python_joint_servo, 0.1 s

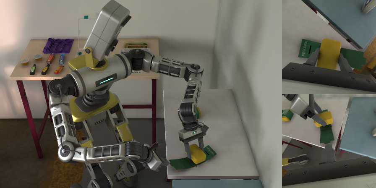R joints 60 20 -49 78 -98 74 -38, 544 8 857, 11 70 -71, 99 -16 0, 0. L joints 81 40 -83 93 -114 74 46, 561 170 829, 40 -6 -91, -16 -99 0, 58. Torso joints 300. Base. Camera 1310 -656 1992, -65 46 -60, 59 80 -2
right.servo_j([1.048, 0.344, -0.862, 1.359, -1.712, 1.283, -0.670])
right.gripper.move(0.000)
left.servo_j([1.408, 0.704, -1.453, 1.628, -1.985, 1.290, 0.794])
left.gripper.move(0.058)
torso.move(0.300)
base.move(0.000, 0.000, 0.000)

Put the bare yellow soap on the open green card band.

left.servo_j([1.393, 0.703, -1.458, 1.624, -2.000, 1.275, 0.798])
left.gripper.move(0.052)
